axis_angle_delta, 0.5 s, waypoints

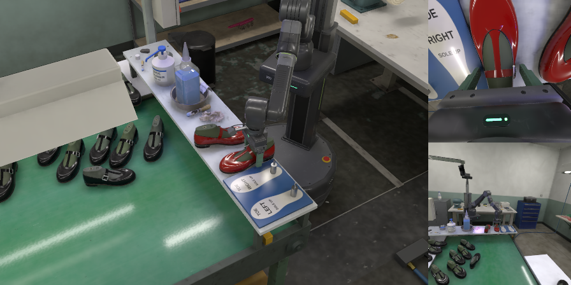R 664 140 26, 0 0 -100, -55 -83 0, 88. Base. Camera 1737 716 1243, -59 -42 -69, -57 82 -1

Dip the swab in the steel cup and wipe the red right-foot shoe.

position: -0.1 0.0 8.2; rotation: -0.94 0.16 -0.29 0.1
base: 0.0 0.0 0.0
